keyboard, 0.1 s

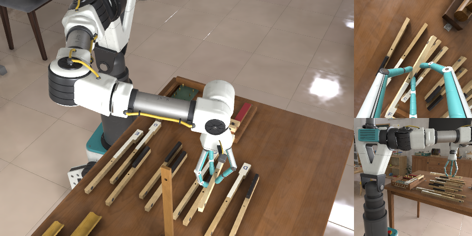R 91 943 815, 1 100 0, -92 1 39, 28, tips 0 -7 200, 24 13 201, -23 14 200. Base. Camera 1764, -1 66 75, 100 2 0

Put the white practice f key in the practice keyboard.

> d2 r4 w18 q4 x15
